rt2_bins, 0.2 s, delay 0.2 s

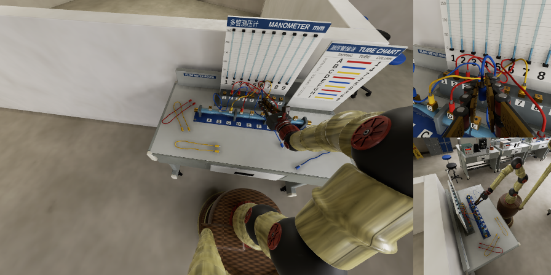R 595 -54 204, 93 30 -21, 33 -94 8, 12. Base. Camera 40 197 755, 50 5 -87, 10 -100 0

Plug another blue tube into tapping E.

0 130 130 115 131 127 126 255 128 128 128
